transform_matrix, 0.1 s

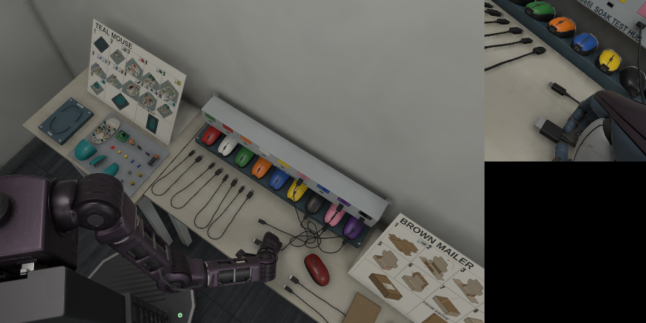R 47 -541 -2, 11 14 -98, 80 -61 0, 6, tips 14 26 90, 15 52 91, 5 36 63, -8 34 55, -18 33 50. Base. Camera -248 -398 1293, 43 -9 -90, -16 -99 2
matrix: 0.596 0.796 0.107 0.047 0.784 -0.605 0.139 -0.541 0.175 0.001 -0.985 -0.002; gripper: 0.006; thumb: 0.014 0.026 0.090; index: 0.015 0.052 0.091; middle: 0.005 0.036 0.063; ring: -0.008 0.034 0.055; little: -0.018 0.033 0.050
base: 0.000 0.000 0.000

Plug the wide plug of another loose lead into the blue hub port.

matrix: 0.597 0.795 0.106 0.046 0.783 -0.606 0.140 -0.541 0.175 0.000 -0.984 -0.002; gripper: 0.005; thumb: 0.014 0.029 0.090; index: 0.015 0.050 0.091; ring: -0.009 0.034 0.055; little: -0.018 0.033 0.051
